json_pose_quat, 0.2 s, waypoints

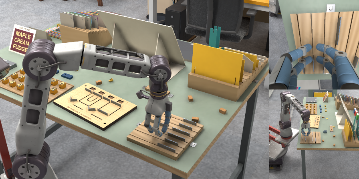R 733 -204 895, 0 2 -100, 90 43 0, 10, tips 18 -13 146, 18 13 146, -18 13 146, -18 -12 146. Base. Camera 124 -1143 1758, 41 74 -53, 87 -50 -3
{"arm": {"position": [0.733, -0.204, 0.895], "rotation": [0.005, -0.535, -0.845, -0.006], "gripper": 0.010, "thumb": [0.018, -0.013, 0.146], "index": [0.018, 0.013, 0.146], "middle": [-0.018, 0.013, 0.146], "ring": [-0.018, -0.012, 0.146]}, "base": [0.000, 0.000, 0.000]}

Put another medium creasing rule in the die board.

{"arm": {"position": [0.751, -0.249, 0.894], "rotation": [0.004, -0.529, -0.849, -0.002], "thumb": [0.018, -0.012, 0.146], "index": [0.018, 0.012, 0.146], "middle": [-0.018, 0.012, 0.147], "ring": [-0.018, -0.013, 0.147]}}
